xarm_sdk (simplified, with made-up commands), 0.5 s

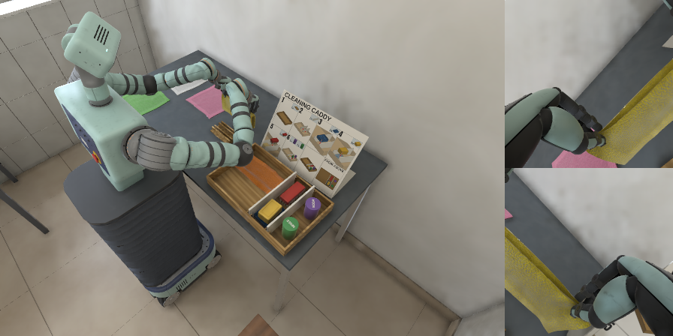R 584 -91 963, 1 0 -100, 100 0 1, 2, tips 13 22 104, 18 37 104, 4 36 104. L 584 84 964, 1 0 -100, -100 0 -1, 3, tips 13 -26 105, 18 -41 105, 3 -42 106. Base. Camera -145 -848 1858, 43 45 -78, 72 -69 0
right.set_servo_cartesian([584.0, -91.4, 962.6, 179.6, -0.1, 90.1])
right.set_gripper_position(26)
right.move_thumb(13.0, 21.7, 104.3)
right.move_index(17.9, 37.3, 103.8)
right.move_middle(3.7, 36.4, 104.5)
left.set_servo_cartesian([583.5, 83.6, 964.0, -179.5, -0.1, -90.0])
left.set_gripper_position(27)
left.move_thumb(12.7, -26.2, 105.3)
left.move_index(18.0, -40.7, 105.1)
left.move_middle(3.0, -42.0, 105.9)
base.move(0.0, 0.0, 0.0)

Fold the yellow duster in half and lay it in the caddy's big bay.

right.set_servo_cartesian([519.6, -91.9, 977.1, 180.0, 0.0, 90.1])
right.set_gripper_position(0)
right.move_thumb(16.0, 52.4, 92.2)
right.move_index(15.0, 20.7, 94.3)
right.move_middle(4.7, 27.6, 99.0)
left.set_servo_cartesian([520.1, 83.9, 978.3, -179.9, 0.0, -90.0])
left.set_gripper_position(0)
left.move_thumb(16.7, -59.9, 90.1)
left.move_index(14.8, -20.6, 94.0)
left.move_middle(4.5, -29.6, 98.9)
base.move(0.0, 0.2, 0.0)
